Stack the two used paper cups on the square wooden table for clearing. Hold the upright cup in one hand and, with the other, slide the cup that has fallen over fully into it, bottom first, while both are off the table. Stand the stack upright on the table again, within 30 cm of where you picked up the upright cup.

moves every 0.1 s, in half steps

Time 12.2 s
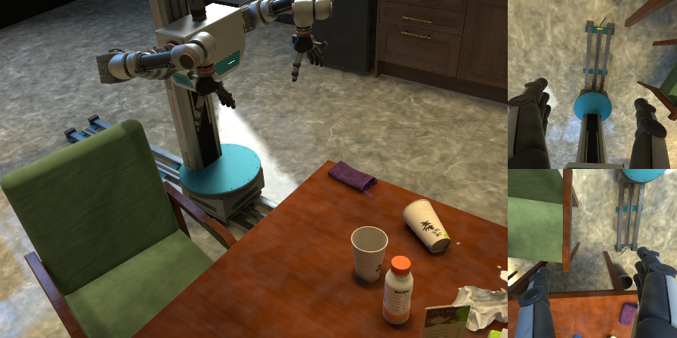C537 R443708612500600500564500577126t500425645i523574647m500574647r477574647e365668632 L527719697501600500436500423126t500576645i523426647m500426647r477426647e546674777

hold
Li500498499r500498499
Li500490495r500490495
Li500483491r500483491
Li500478487r500478487
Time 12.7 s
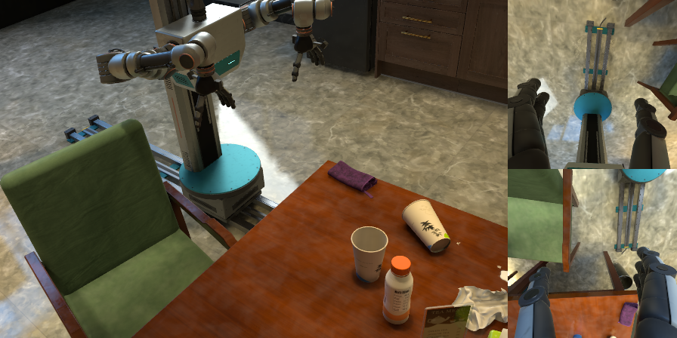C537 R443708612500600500564500577126t500425645i523574647m500574647r477574647e365668632 L527719697501600500436500423126t500576645i523415641m500426647r477415641e546674777

Li500484490r500484490
Li500489492r500489492
Li500493494r500492494
Li500494495
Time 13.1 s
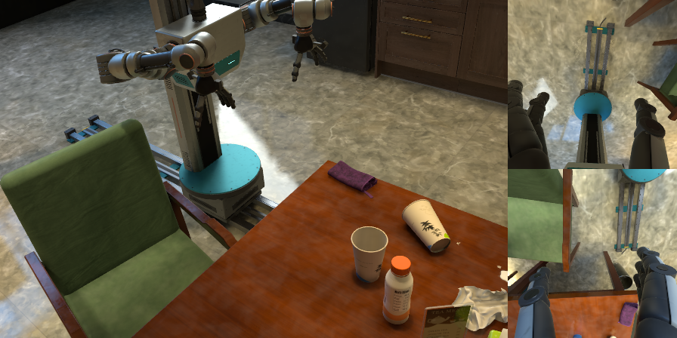C537 R443708612500600500564500577126t500425645i523574647m500574647r477574647e365668632 L527719697501600500436500423126t500576645i523400631m500426647r477399631e546674777

Li500496497
B502500499
B507500497
B514500495
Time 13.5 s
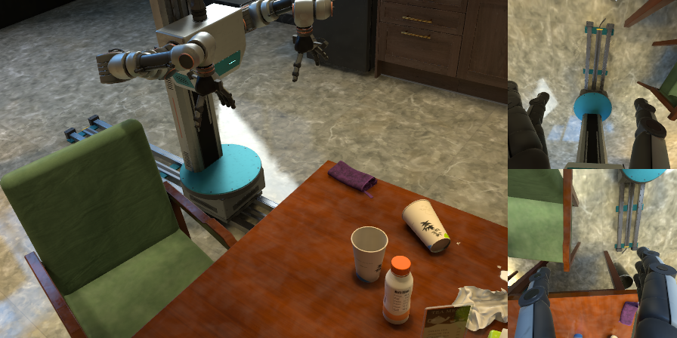C537 R443708611500600500564500577126t500425645i523574647m500574647r477574647e365668632 L527719695501600500435500424126t500576645i523397629m500426647r477397629e547674776

B521500493
B528500490
B535500487
B541500485
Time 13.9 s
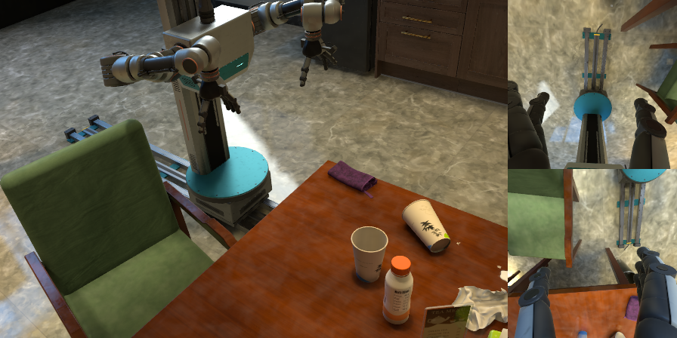C537 R448708602500600500567500574126t500425645i523574647m500574647r477574647e370668626 L535719683501600500433500426126t500576645i523397629m500426647r477397629e556674764

B546501483
B551502482
B555503480
B559504478
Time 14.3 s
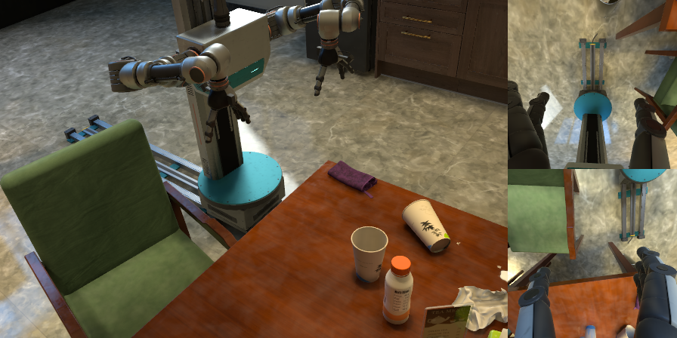C537 R455708588500600500571500571126t500425645i523574647m500574647r477574647e379668614 L546719664501600500429501429126t500576645i523397629m500426647r477397629e572674742

B563505477
B566506476
B568508475
B569510475
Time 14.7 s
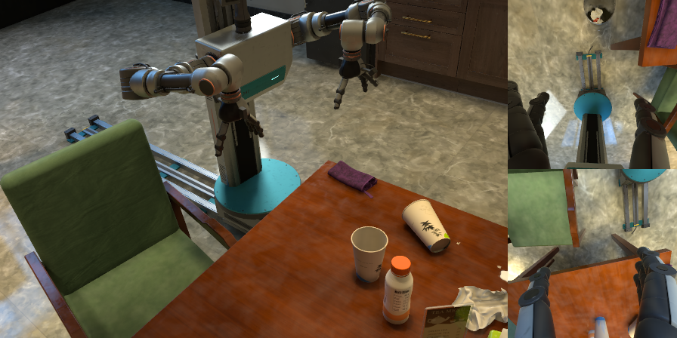C537 R465708568500600500576500565126t500425645i523574647m500574647r477574647e391668600 L561719637501600500424501435126t500576645i523397629m500426647r477397629e593674713

B570511475
B570512474
B568513474
B566514475
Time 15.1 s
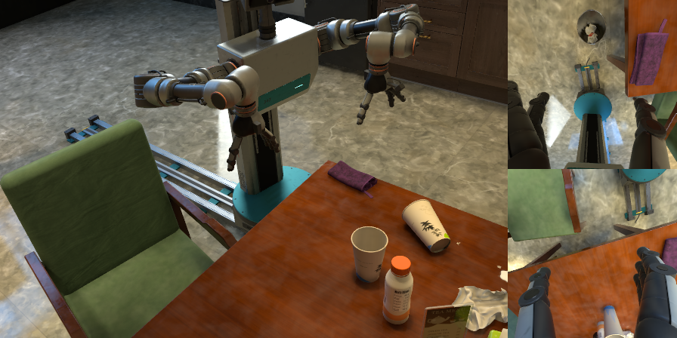C537 R477708545500600500581500558126t500425645i523574647m500574647r477574647e404668586 L579719606501600500419501442126t500576645i523397629m500426647r477397629e615674682

B564515476
B561516477
B557516479
B552516480
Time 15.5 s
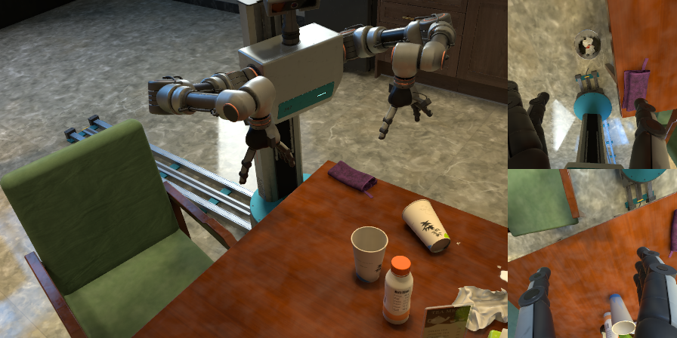C537 R487708528500600500585500553126t500425645i523574647m500574647r477574647e417668574 L593719582501600500415501448126t500576645i523397629m500426647r477397629e634674655

B548515482
B543514484
B537513486
B531511488
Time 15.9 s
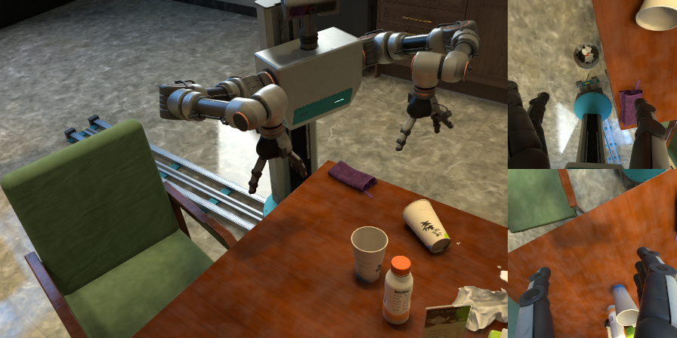C537 R493708517500600500587500548126t500425645i523574647m500574647r477574647e426668565 L602719566500600500412500452126t500576645i523397629m500426647r477397629e647674635

B525509490
B518507492
B512505495
B506502498
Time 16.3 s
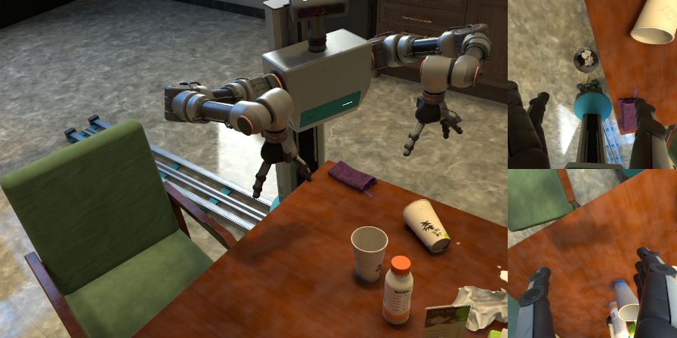C537 R496708513500600500588500547126t500425645i523574647m500574647r477574647e430668562 L605719559500600500411500454126t500576645i523397629m500426647r477397629e653674626

hold
hold
hold
hold
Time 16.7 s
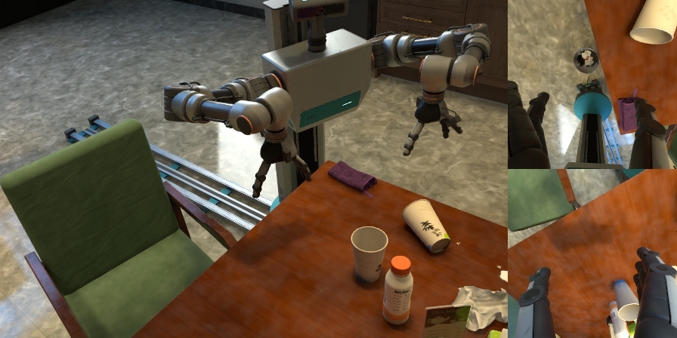C537 R495708513500600500588500547126t500425645i523574647m500574647r477574647e431668562 L605719559501600500411500454126t500576645i523397629m500426647r477397629e653674626

hold
hold
hold
R503500497497498497500t500504500i500496500m500496500r500496500 L496502495t500496500m500504500
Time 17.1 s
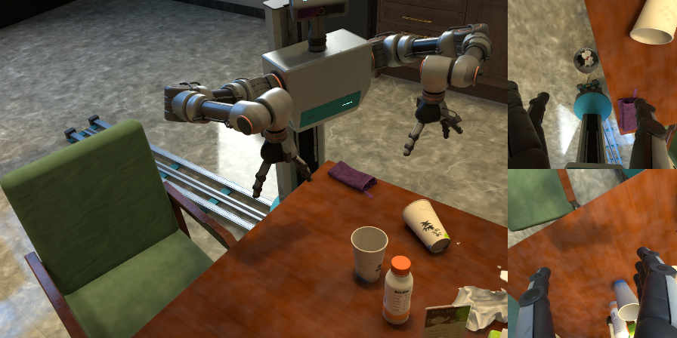C537 R495708513500600500588500547126t500425645i523574647m500574647r477574647e431668561 L605719559501600500411500454126t500576645i523397629m500426647r477397629e653674626

R510502492494496494500t500509500i500491500m500491500r500491500 L494504487t500491500m500505500
R516506486489496491500t500511500i500489500m500489500r500489500 L488506479499500498500t500495500m500505500
R523510480483494487500t500510499i500489499m500489499r500489499 L482506472497500497500t500496500m500504500
R529514475479490482500t500504501i500501500m500501500r500501500 L478506465497502497500t500498500m500504500
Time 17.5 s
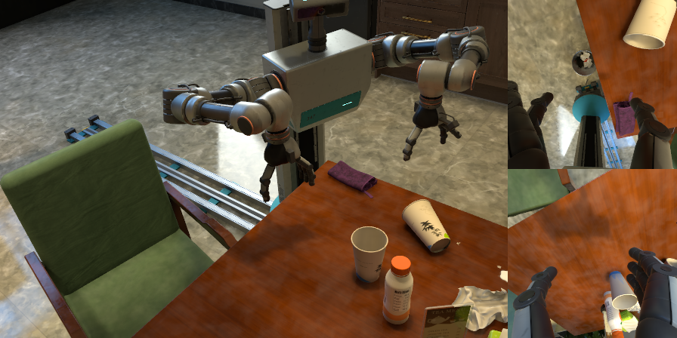C537 R500709509509599490586498551107t500436645i523561647m500561647r477561647e429670562 L602720554502600499411501454119t500569645i523397629m500433647r477397629e650675622

R533518474476488479500t500508502i500497501m500497501r500497501 L475506458496504495500t500497500m500504500
R537520472474490479500t500499500i500498500m500498500r500498500 L476504455494504496500t500499500m500503501
R539522472474490479500t500501499i500496500m500496500r500496500 L476500455492502496500t500492502i500504503m500515503r500502502
R541524473473488478500t500501498i500498499m500498499r500498499 L479498457492504496500t500499500i500501500m500501500r500500499
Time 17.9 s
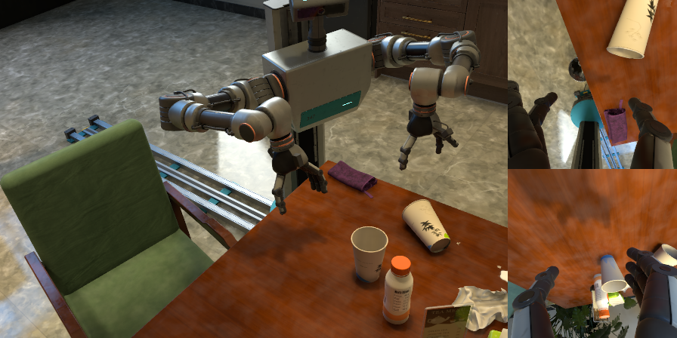C537 R509714503525593473581495558104t500438646i523559647m500559647r477559647e426675562 L597721544505600495410502456106t500565646i523399630m500441649r477398630e641675616

R541526473473488478500t500506500i500498500m500498500r500498500 L479498457490506497500t500494501i500502502m500510501r500501501
R540528474473490478500t500516501i500493501m500493501r500493501 L479498458490506497500t500502499i500498498m500493498r500499499
R540528476471490478500t500499500i500499500m500499500r500499500 L480498460490508497500i500498499r500497497
R538530476471490478500t500497499i500501499m500501499r500501499e486526503 L483500462488508496500r500498498
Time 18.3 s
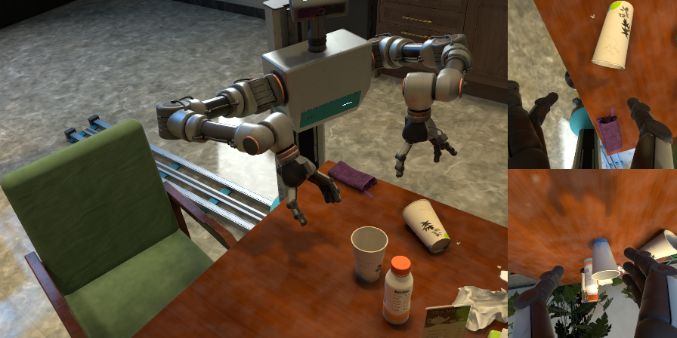C537 R518720496541580457575496566093t500445646i523556647m500556647r477556647e423681562 L592720535507599488408502461110t500565646i523397629m500438647r477399631e632675612

R538532476473488478500e488524502 L485502463486508496500r500497498
R538532476473488478500 L486504467486510496500r500497497
R537532479474490479500i500501500m500501500r500501500 L487508469486512496500r500498498
R530528483476492481500 L491510474487512498500
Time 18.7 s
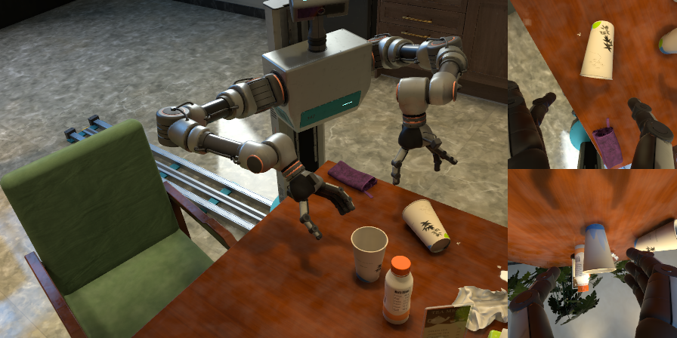C537 R526725492555566448570498571101t500440645i523558646m500558646r477558646e421686561 L589721528508598479405501468112t500565645i523397629m500436647r477397629e628675610

R525522485480492484500 L495510480489510498500
R518516490485494488500 L498506488491506499500
R511512494490496491500 L497506492494504500500
R504506499494498496500
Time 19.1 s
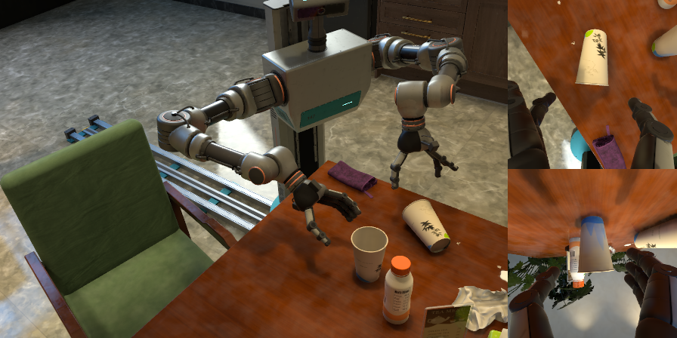C537 R531729489563553444567500575101t500440645i523558646m500558646r477558646e421690561 L589723524508596472404500473112t500566645i523397629m500436647r477397629e629677610

hold
hold
hold
R507506496t500503500i500498500m500498500r500498500 L501510497t500499500m500501500
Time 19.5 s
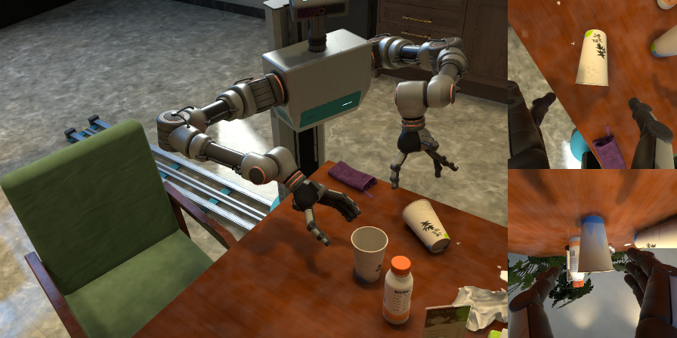C537 R531729489563553444567500575101t500440645i523558646m500558646r477558646e421690561 L589723524508596472404500473112t500566645i523397629m500436647r477397629e629677610

R514514491t500505500 L503520497t500496500i500502502m500505501r500504503
R523522486t500502500i500499500m500499500r500499500 L504536494t500499500i500501500m500501500r500500501
R530528481i500499500m500499500r500499500 L504548492t500497500i500502501m500505501r500503502
R534534476t500499500 L505556490t500500499i500499499m500499499r500498498
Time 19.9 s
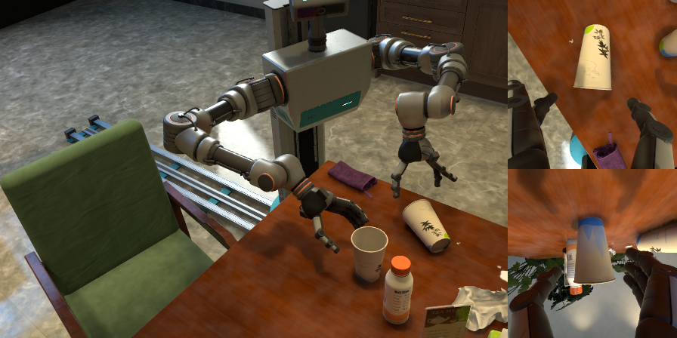C537 R536735485563553444567500575097t500442645i523557646m500557646r477557646e426690557 L590732523508596472404500473106t500563646i523402633m500439647r477400631e630680609

R536536471e543490472 L506560487t500498500i500498498m500504500r500500501
R536532471 L504558488t500502499i500496496m500498499r500497498
R533526472 L504554488t500501500i500496496
R526524476 L504544488i500497498
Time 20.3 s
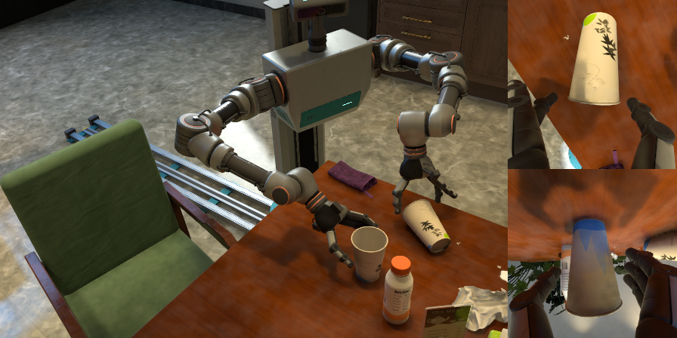C537 R544741479563553444566500575097t500442645i523557646m500557646r477557646e436689551 L591744520508596473404500473107t500564645i523402633m500439647r477397629e630687607

R519520481t500502500i500497500m500497500r500497500 L502534489t500497500i500496496m500502500
R513512487t500505500i500494500m500494500r500494500 L502522493t500494500m500505500
R509506495 L499512498
Ri500494500m500494500r500494500 L500504500m500505500
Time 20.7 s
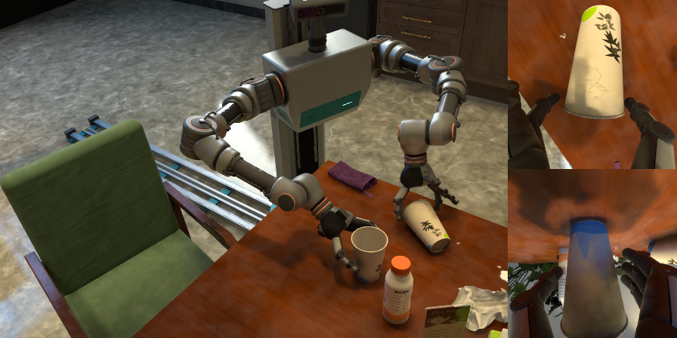C537 R547744477563553444566500575089t500446645i523552646m500552646r477552646e440690548 L591749519507596472404500473099t500559645i523398629m500443647r477397629e629691606

Ri500494500m500494500r500494500 Lm500505500
Rt500502500i500494500m500494500r500494500 Lt500498500m500505500
Rt500503500i500494500m500494500r500494500 Lt500498500m500505500
Rt500504500i500494500m500494500r500494500 Lt500497500m500505500
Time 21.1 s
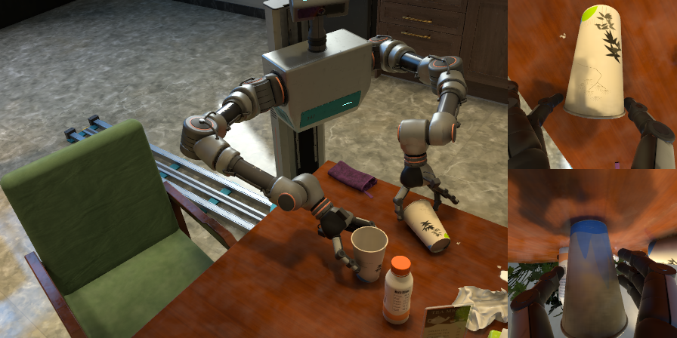C537 R547744477563553444567500575080t500447645i523545646m500545646r477545646e440690548 L591749519508596472404500473091t500557645i523398629m500448647r477397629e630691606

Rt500505500i500495500m500495500r500495500 Lt500496500m500505500
Rt500505500i500495500m500495500r500495500 Lt500496500m500505500
Rt500505500i500495500m500495500r500495500 Lt500496500m500505500
Rt500505500i500495500m500495500r500495500 Lt500496500m500505500
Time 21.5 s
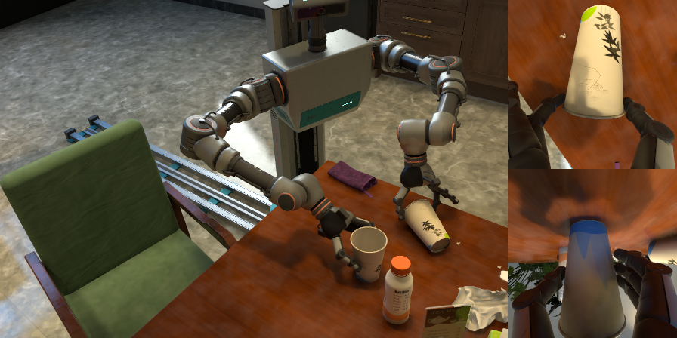C537 R547744477563553444567500575071t500451645i523539646m500540646r477540646e440690548 L591749519508596472404500473083t500554645i523398629m500453646r477397629e630691606

Rt500499500i500495500m500499500r500499500 Lt500501500m500501500
Rt500499500i500495500 Lt500497500i500502502m500506500r500502502
Ri500495500r500501500 Li500503503r500504503
Ri500495500 Lt500495500i500504504m500507500r500505504
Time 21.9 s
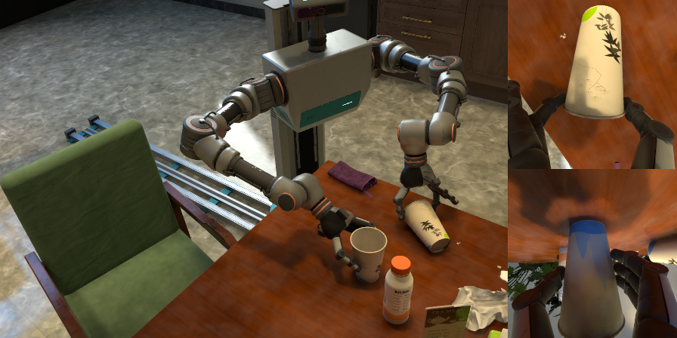C537 R547744477563553444567500575072t500450645i523535646m500540646r477540646e440690548 L591749519508596472404500473082t500553645i523399631m500454647r477400631e630691606

Rt500503500i500500501r500499500 Lt500495500i500506505r500504504
Rt500506500i500499500m500498500r500498500 Li500506505r500506505
Ri500501500 Lr500506505
Ri500499499 L500498500i500504503r500504503
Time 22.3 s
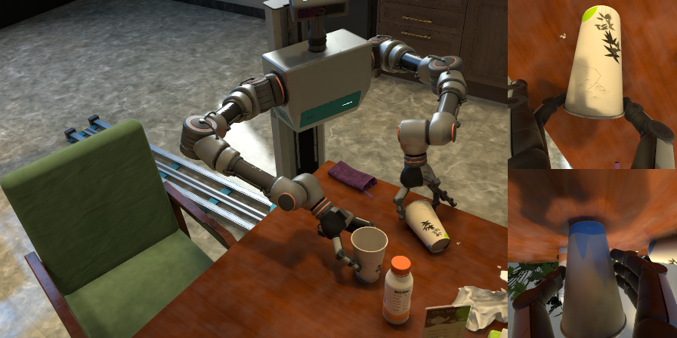C537 R547744477563553444567500575069t500452645i523535647m500539646r477540646e440690548 L591749519508596472404500473080t500552645i523405636m500455647r477406636e630691606

R500496500i500498499r500497500 L500488500
R500490500m500498500 L498474501501498504500m500506500r500499499
R499482503i500498500 L497460503503494509500r500501500
R500478506 L498448505506490513500
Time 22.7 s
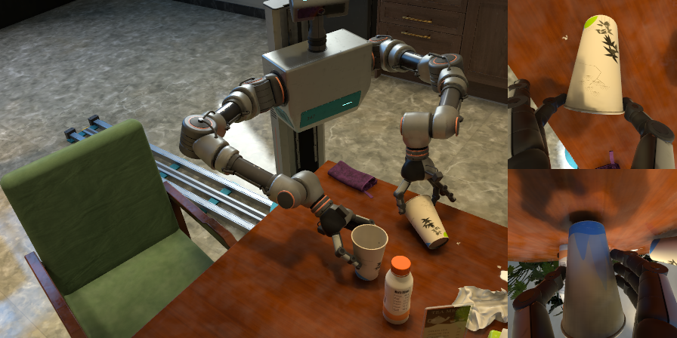C537 R546741477563553444567500575069t500453645i523534646m500539646r477540646e439689549 L590742519504596474405496470079t500552645i523407637m500455647r477407637e630689607

R501478508500498500500 L496440506510486518500i500501501r500502501
R501478508500496500500 L494438506512482523500
R501480508500494500500 L492440507514480527500
R502484512500492500500 L493444509514478527500i500499499r500501501
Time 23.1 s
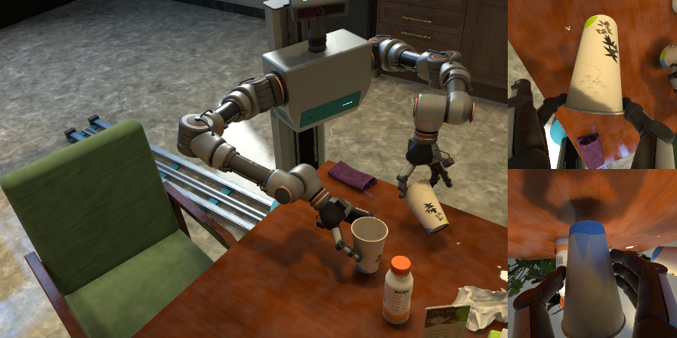C537 R547737479565553446564500577068t500453645i523534646m500539646r477539646e438689550 L589728521489598483412482456079t500552645i523408638m500456647r477408637e628686606

R503486514500490500500 L491446511514478527500i500498498
R501486515499488498500 L488446515514478527500
R500486517499488498500 L486446515515478526500i500501500
R501488521500490500500 L484444516515478526500t500495500i500503502m500506499
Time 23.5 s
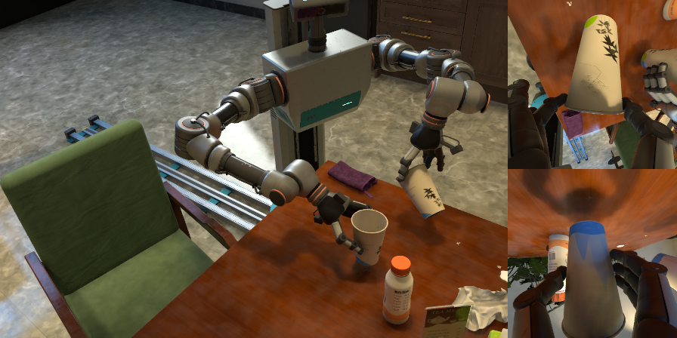C537 R547733483570553451557500582068t500453645i523534646m500539646r477539647e435691551 L585716525472595490426472439078t500552645i523407637m500456647r477409638e627684607

R502490523500490500500 L482444517515478526500
R503490527500488500500 L481444519515478525500
R503490528500486500500 L477446520515478525500
R502492531502488499500t500503500i500497500m500498500r500497500 L477446520517478526500
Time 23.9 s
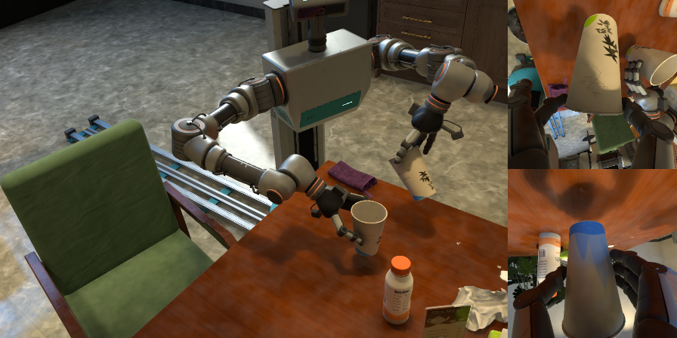C537 R547731489573553458550500587067t500454645i523534646m500538646r477539647e432693552 L580703529455589494444467424077t500551645i523409638m500457646r477409638e627682607

R504494535500488500500 L476446521519478525500
R504494537500486500500 L472448522519480525500
R504494541499486498500 L471450521517480524500
R503498546500484500500 L469450519519478523500
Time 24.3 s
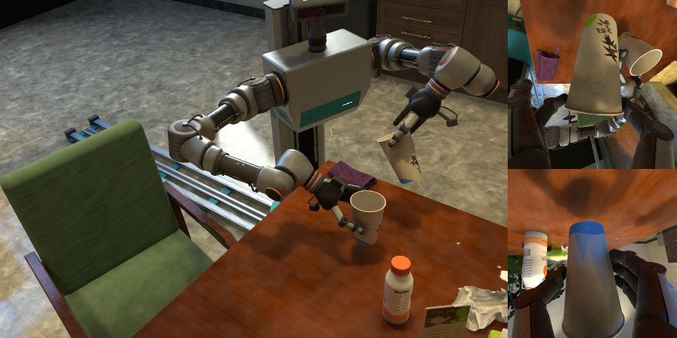C537 R548730498577553465541500591066t500454645i523533647m500538647r477538647e429695554 L574692534440580497464470412076t500550645i523409638m500457646r477409638e628681608

R504498549500484500500 L466452518521480524500
R503498552502484499500e488504508 L465456514521482524500
R505500558502482499500e486504509 L463460511521482524500
R507500563500482500500t500504500m500498500 L462464507522482526500
